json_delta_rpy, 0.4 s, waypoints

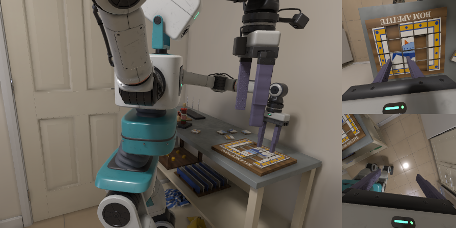R 312 -311 318, 0 0 -100, 0 -100 0, 128. L 538 139 53, -7 -5 -100, -59 81 0, 54. Base. Camera 177 -799 433, -8 96 -26, 100 9 4

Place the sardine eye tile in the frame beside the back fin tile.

{"right": {"position": {"x": -0.1, "y": 0.6, "z": 0.2}}, "left": {"position": {"x": -37.2, "y": 151.4, "z": 5.2}, "rotation": {"roll": 1.3, "pitch": -1.7, "yaw": -1.8}}}
